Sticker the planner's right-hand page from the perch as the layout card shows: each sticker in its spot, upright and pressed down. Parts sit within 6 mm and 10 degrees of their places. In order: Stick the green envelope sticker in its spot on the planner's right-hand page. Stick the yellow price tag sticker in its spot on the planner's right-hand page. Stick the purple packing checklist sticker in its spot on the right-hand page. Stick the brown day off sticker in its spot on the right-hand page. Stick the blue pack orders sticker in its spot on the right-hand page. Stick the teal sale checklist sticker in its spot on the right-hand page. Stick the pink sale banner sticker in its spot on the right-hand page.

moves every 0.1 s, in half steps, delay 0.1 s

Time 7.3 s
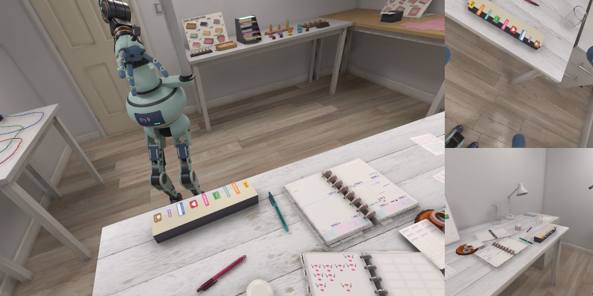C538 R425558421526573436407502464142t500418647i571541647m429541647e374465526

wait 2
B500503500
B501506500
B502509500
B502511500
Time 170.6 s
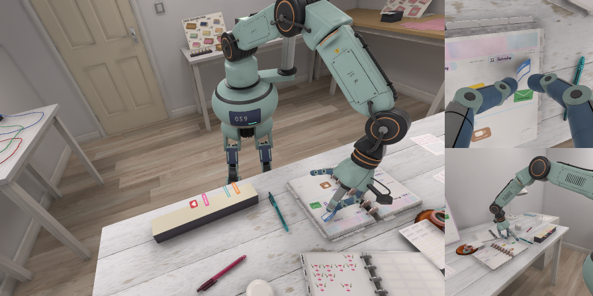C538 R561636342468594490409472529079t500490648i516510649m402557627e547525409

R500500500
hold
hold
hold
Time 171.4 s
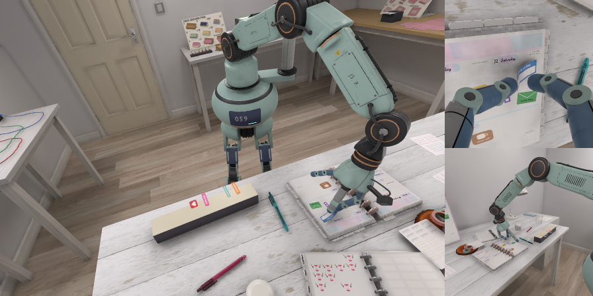C538 R561637342468594490408472528079t500490648i516510649m402557627e547526409

R502512500
R502510500
R502508500
hold
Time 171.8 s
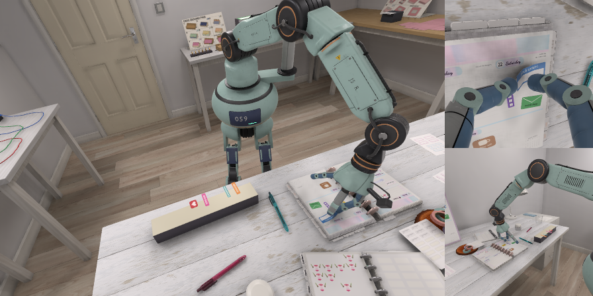C538 R562640342468594489408472528079t500490648i516510649m402557627e548528409

hold
hold
hold
R504500501
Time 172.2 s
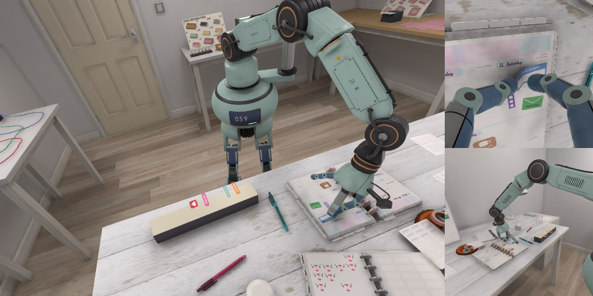C538 R562640342468594489408472528079t500490648i516510649m402557627e548528409

R505500503500502500500
R505498503
R505498503500502500500
R503500503500502500500i501500499
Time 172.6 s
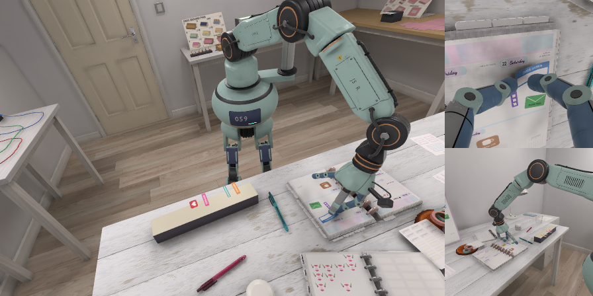C538 R563640343468594490408472529079t500490648i516510649m402557627e548528409

Ri501500498
Ri502500498
hold
hold
hold
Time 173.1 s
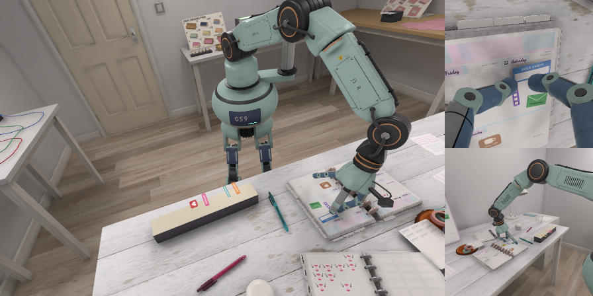C538 R563640343468594490409472529080t500490648i518510647m402557627e549529409

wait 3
R496488499504494501500
R494478499508488502500
R490484498512482501500
R486496497514476501500
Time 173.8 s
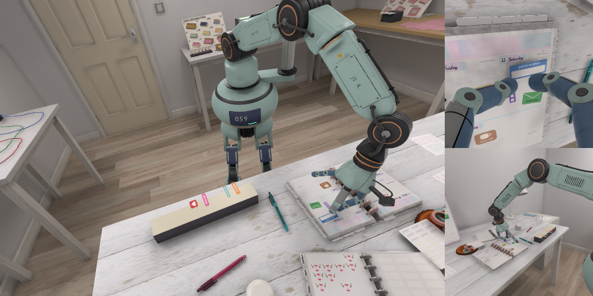C538 R563638343468594491408471525080t500490648i518510647m402557627e548527409

R484502497516474500500
R486502497516474500500
R486502497516472500500
R486502497516472500500
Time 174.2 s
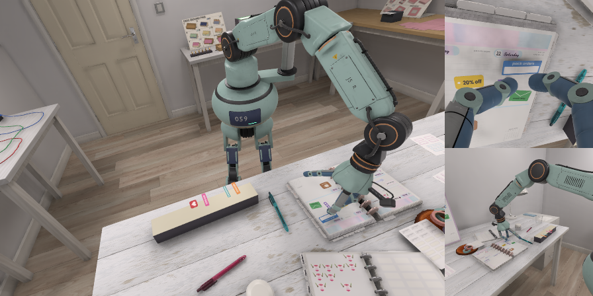C538 R560637342469595496405469503080t500490648i518510647m402557627e546528408

R484502497517474498500
R484502497517474498500
R484502497515472497500
R486502497515474495500
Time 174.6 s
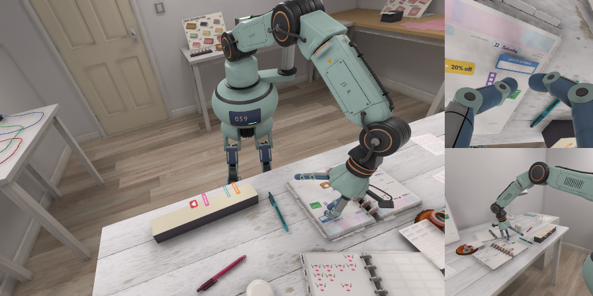C538 R556638342470595502407471479080t500490648i518510647m402557627e544530406

R487500495515474495500
R487502495515472495500
R486502497515472495500
R484502497516474493500
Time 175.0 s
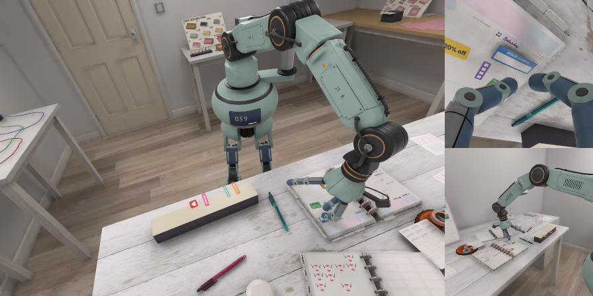C538 R553638341472596507412478457080t500490648i518510647m402557627e541532405

R484502497514474493500
R484502497514472493500
R486500497514472491500
R488502497512476490500
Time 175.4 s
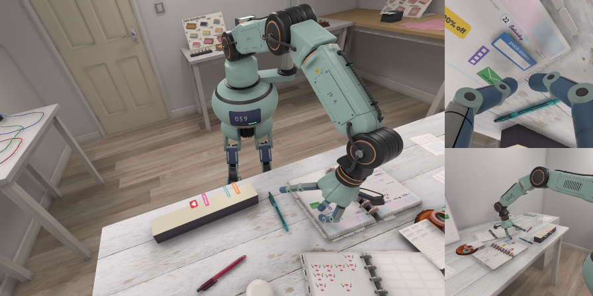C538 R550639341475596512423487438080t500490648i518510647m402557627e539534403

R490510498508484493500
R494518499504492499500
R498514500502496500500
hold
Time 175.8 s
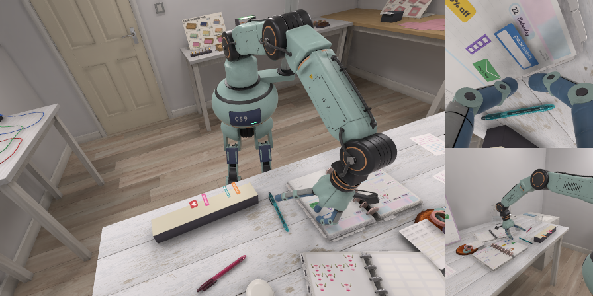C538 R548641340477596515431495428080t500490648i518510647m402557627e537537402

hold
R500504500
R500506500500502500500
R500506500
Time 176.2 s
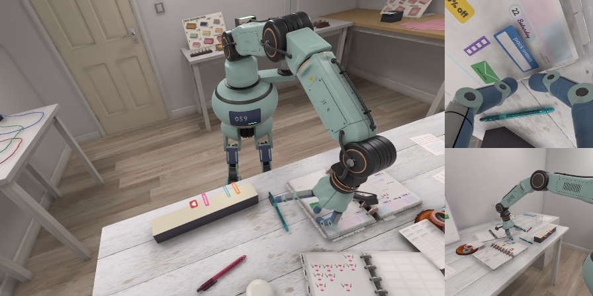C538 R548642340477596515432495427080t500490648i518510647m402557627e537538402

hold
hold
Ri500501500
Ri501501500
Ri501502500
Ri501501500
hold
hold
R500502500i500499500
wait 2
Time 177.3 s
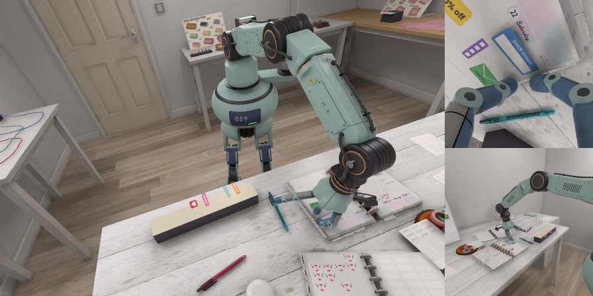C538 R548642340477596515431495428080t500490648i518511646m402557627e537539402

R504502501i500499501
R505502503i501499501
R507502504
R506502501i504499502
R504502501i505499502
